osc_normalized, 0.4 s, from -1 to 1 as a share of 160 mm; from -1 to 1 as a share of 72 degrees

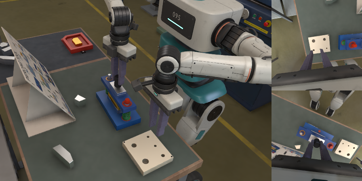R 432 44 1010, 0 0 -100, -24 97 0, 26. L 440 320 1008, 0 0 -100, 0 -100 0, 33. Base. Camera 830 757 1634, -43 -64 -64, -85 52 7

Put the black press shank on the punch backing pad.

[-0.006, -0.003, -0.001, 0.000, 0.000, -0.664, 1.00, 0.000, 0.000, 0.000, 0.000, 0.000, 0.000, 0.49, 0.000, 0.000, 0.000]
